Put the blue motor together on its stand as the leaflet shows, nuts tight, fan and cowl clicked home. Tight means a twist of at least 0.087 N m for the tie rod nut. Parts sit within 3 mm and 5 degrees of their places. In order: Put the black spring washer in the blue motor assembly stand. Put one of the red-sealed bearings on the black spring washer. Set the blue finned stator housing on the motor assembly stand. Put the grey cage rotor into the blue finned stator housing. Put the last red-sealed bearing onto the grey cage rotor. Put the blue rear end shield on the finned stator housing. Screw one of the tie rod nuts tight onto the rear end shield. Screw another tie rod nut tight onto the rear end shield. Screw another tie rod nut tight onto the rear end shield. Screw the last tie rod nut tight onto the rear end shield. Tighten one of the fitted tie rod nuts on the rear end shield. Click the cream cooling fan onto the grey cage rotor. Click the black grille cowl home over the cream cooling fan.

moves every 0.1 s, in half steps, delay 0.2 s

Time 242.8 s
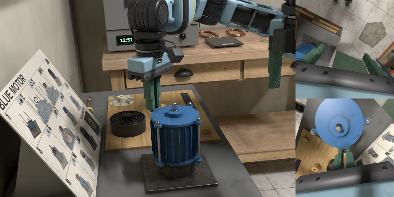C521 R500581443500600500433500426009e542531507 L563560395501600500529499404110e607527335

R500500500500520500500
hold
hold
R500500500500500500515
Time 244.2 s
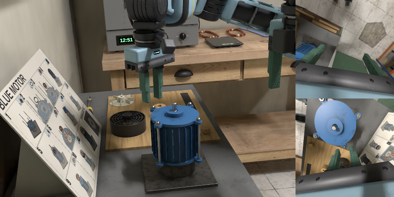C521 R499573447500600500425500434026e543526509 L563560395500600500529500404110e607527335

R471506604500472500500
R473514602500472498500e504512577
R475518602500472500500e505512573
R475520602502474500500e508516568
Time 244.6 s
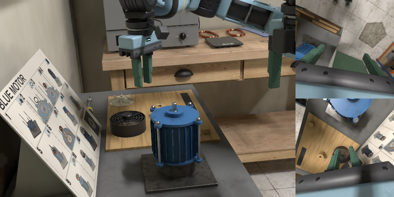C521 R493574468500600499440500420026e543528526 L563560395501600500529499404110e607527335

R473522604502474500500e509520563
R473524602500472500500e511520559
R474526600500472500500e512520555
R474528600502474500500e512522548
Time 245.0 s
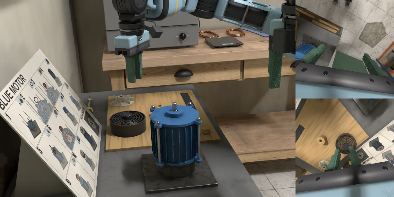C521 R487579491500600499458499409026e545532540 L563560395501600500529499404110e607527335

R474530600502474500500e511522543
R474534598500474500500e510524539
R476534597500474500500e509524535
R476538597502474500500e510522529
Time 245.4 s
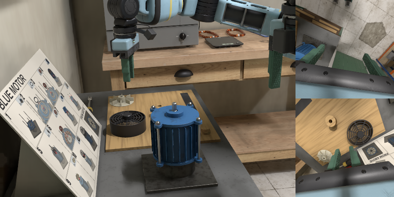C521 R481585512500600499476499403026e547537550 L563560395501600500529499404110e607527335

R475540595500474500500
R476544591500476500500
R477550587500476500500
R480550572500480502500
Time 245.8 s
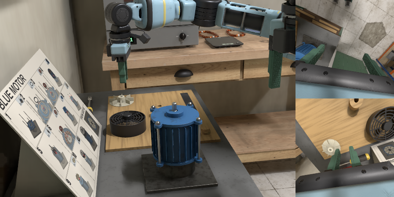C521 R476594532501600499495499400026e549543555 L563560395500600500529499404110e607527335

R485548556502486502500
R491542535502490500500
R495534517
R497520505
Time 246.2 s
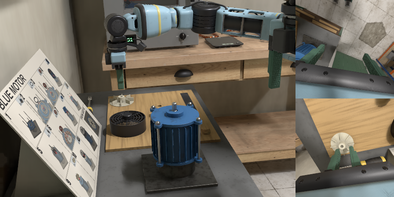C521 R473604545501600500507500400026e548549556 L563560395501600500529499404110e607527335

R498506500500500502500
hold
hold
R502500500500500500510
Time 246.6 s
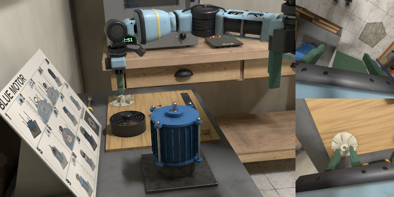C521 R472607546500600500508500400026e548550556 L563560395501600500529499404110e607527335

hold
R500500500
hold
R500502500
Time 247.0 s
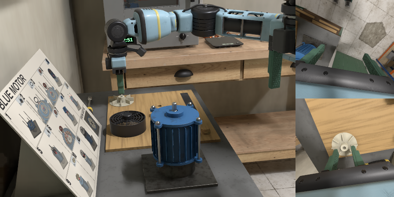C521 R472607546500600500508500400036e548550556 L563560395501600500529499404110e607527335

R500514502
R498526502
R498530502e500506498
R498524500
R500514500
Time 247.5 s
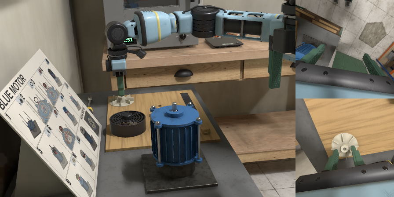C521 R472611546500600500508500400036e548551556 L563560395501600500529499404110e607527335

hold
hold
hold
R500500500500500500464
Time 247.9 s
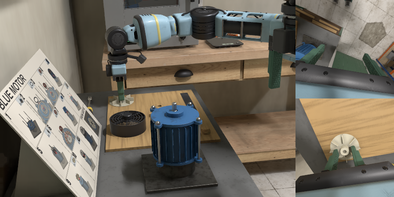C521 R472613546500600500508500400036e548552556 L563560395501600500529499404110e607527335

hold
hold
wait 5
R502476498
R502450491
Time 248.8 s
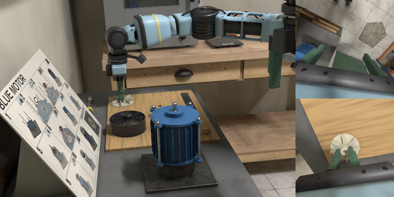C521 R472613546500600500508500400023e548552556 L563560395501600500529499404110e607527335

R509432467
R520428442
R527430425500498500500e504464501
R529438414e503462493
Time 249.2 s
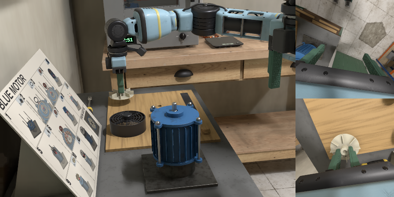C521 R474602541500600500508500400023e549546557 L563560395501600500529499404110e607527335

R532446409500498498500
R531450407500498498500
R531452405
R533454403500498500500
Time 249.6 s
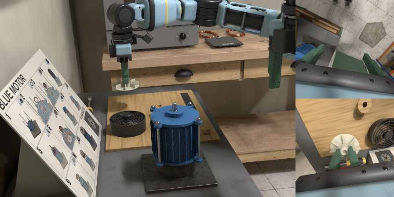C521 R480589523500600500509500400023e549539555 L563560395501600500529499404110e607527335

R535458403e491470465
R533460403498498500500e490470461
R533460403498498500500e488472455
R534464401e487476450
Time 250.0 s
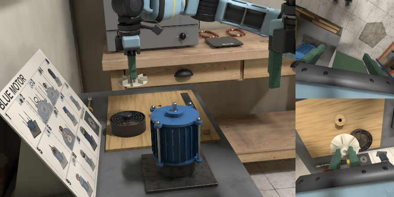C521 R488579502500600500511500401023e547533548 L563560395501600500529499404110e607527335

R534466401500498498500e488476443
R534468399e491474439
R534470399500498500500
R536472398
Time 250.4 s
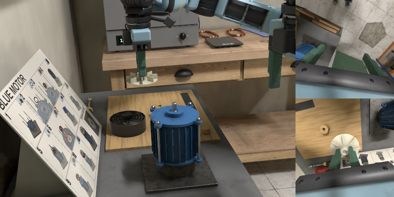C521 R495572481501600500512500401023e545528535 L563560395501600500529499404110e607527335

R536474398498498500500
R536478398498496500500
R536484398e501484420
R534490401500498500500e507484419
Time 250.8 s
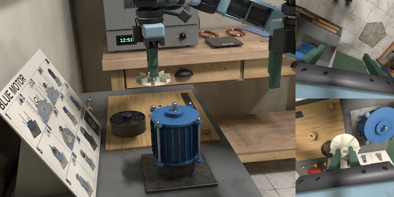C521 R503566459500600500513500401023e544525520 L563560395501600500529499404110e607527335

R530498412e507492427
R525510427
R516522452
R509528474500498500500
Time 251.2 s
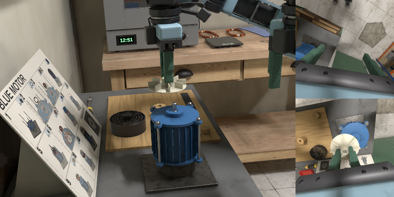C521 R510564439500600500515500401023e545523504 L563560395501600500529499404110e607527335

R502518489
hold
hold
hold
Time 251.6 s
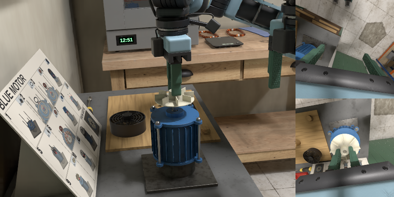C521 R512568433500600500516500401023e545525501 L563560395501600500529499404110e607527335

R500506500
R500512500
R500516500
R500514500
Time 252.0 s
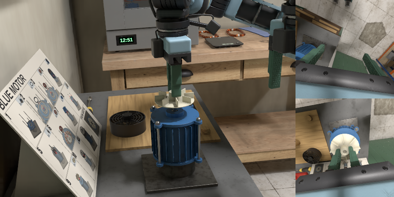C521 R512570433500600500516500401023e545525502 L563560395501600500529499404110e607527335

R500508500
hold
hold
R502510500
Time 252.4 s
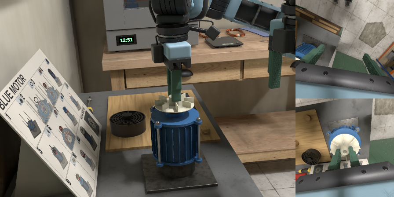C521 R512572433500600500516500401023e544526502 L563560395501600500529499404110e607527335

R502518500
R500520500
R498518500
R500512500
hold
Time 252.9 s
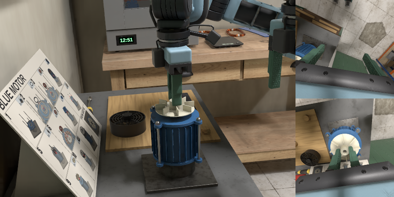C521 R512575433500600500516500401023e544528503 L563560395501600500529499404110e607527335

hold
R500510498498500498500
hold
hold
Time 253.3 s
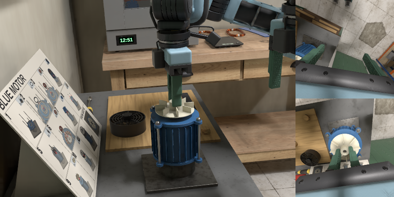C521 R512575433500600500516500401023e544528503 L563560395501600500529499404110e607527335

R500502498
R500496498
R500494498
hold
hold
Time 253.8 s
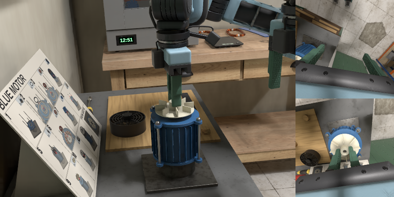C521 R512575433501600500516500401023e544528502 L563560395501600500529499404110e607527335

R502496500500500500515
R502498498500500500511
hold
hold
R498502502
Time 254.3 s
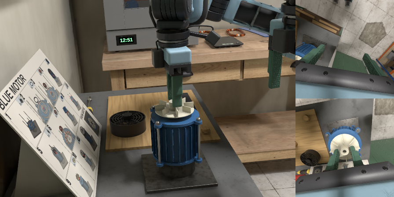C521 R512574433500600500516500401034e544528502 L563560395500600500529499404110e607527335

hold
hold
hold
R500476502500500500508e508482498
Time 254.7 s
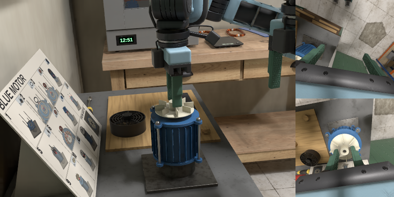C521 R512574433500600500516500401034e544528502 L563560395501600500529499404110e607527335

R496450509
R482442532500502500500
R468454560
R456482581500504500500
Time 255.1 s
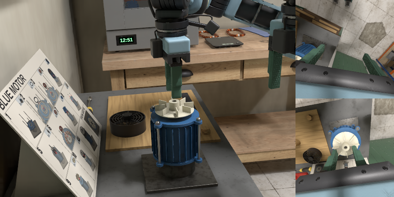C521 R511566436500600500515500401042e545524503 L563560395501600500529499404110e607527335

R453512588500504500500e493508565
R453534588e491516565
R454542583500502500500e492522561
R456550581500504500500e494526557
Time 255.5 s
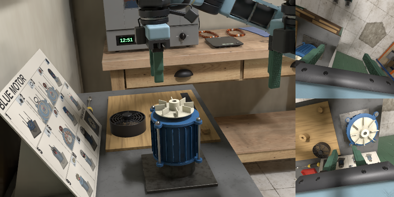C521 R501567454500600500513500401042e544525516 L563560395500600500529499404110e607527335

R456554581
R459556578500504500500
R459560576
R462564571502502500500
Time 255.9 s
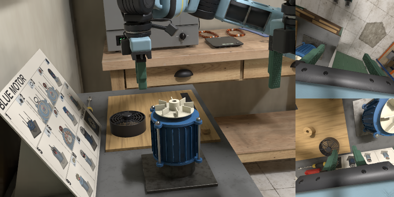C521 R491578471501600499510499401042e542532528 L563560395500600500529499404110e607527335

R465566567
R469562556500502502500e499524525
R475554544
R485542528500502500500
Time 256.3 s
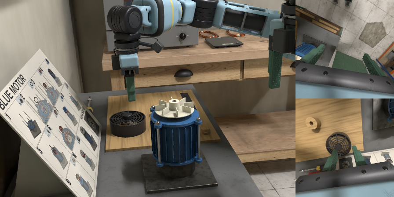C521 R483592486501600500509500400042e542539535 L563560395501600500529499404110e607527335

R493534516
R497520505
hold
R500498500
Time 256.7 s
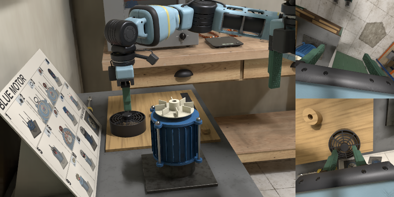C521 R481600490501600500508500400042e541543537 L563560395501600500529499404110e607527335

R500498500
hold
hold
R498518500
R498534500
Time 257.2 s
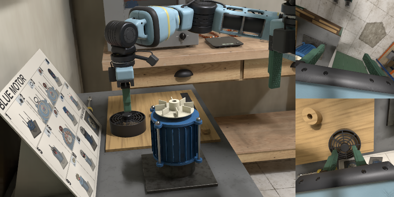C521 R481600490501600500508500400042e541543537 L563560395501600500529499404110e607527335

R498538500
R498530500
R500516500
R500506500
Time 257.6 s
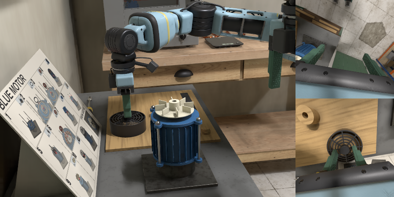C521 R481606490501600500508500400042e541546537 L563560395501600500529499404110e607527335

hold
hold
R500500500500500500480
hold
hold
